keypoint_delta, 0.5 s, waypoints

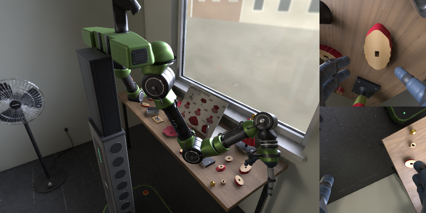R 399 655 561, -9 100 -2, -16 0 99, 126, tips 0 -75 146, 12 74 147, -12 74 147. L -159 873 1677, -15 90 41, -68 20 -71, 72, tips 0 45 145, 12 -44 146, -12 -44 146. Base. Camera 1737, -1 49 87, 100 2 0

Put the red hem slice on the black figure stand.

R500500501t500500500i500500500m500500500 L512540525483495442474528466t500500500i500499500m500500500 B500500500
